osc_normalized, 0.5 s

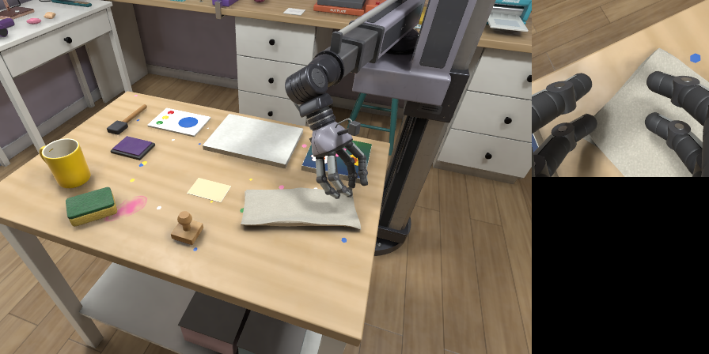R 80 708 811, -56 34 -75, 47 88 5, 41, tips 18 -29 146, 18 28 147, -18 28 147, -18 -28 146. Camera 72 1314 1340, 24 -71 -66, -94 -33 1

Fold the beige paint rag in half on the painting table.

[-0.005, 0.005, -0.142, -0.171, -0.186, 0.015, 0.18, 0.000, -0.030, 0.000, 0.000, 0.034, 0.000, 0.000, 0.034, 0.000, 0.000, -0.034, 0.000]
